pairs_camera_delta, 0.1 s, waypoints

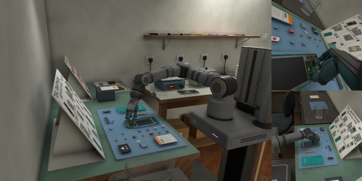R -19 152 965, -2 96 28, -54 22 -81, 5, tips 15 27 91, 15 52 92, 6 36 62. Base. Camera 452, 1 -95 -30

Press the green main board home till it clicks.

position x=+0 y=+0 z=+0 rotation rx=+0.2 ry=-1.0 rz=-0.1 grip=+1 thumb thumb_x=+0 thumb_y=+0 thumb_z=+0 index index_x=+0 index_y=+0 index_z=+0 middle middle_x=+0 middle_y=+0 middle_z=+0 | base forward=+0 left=+0 turn_left=+0.0
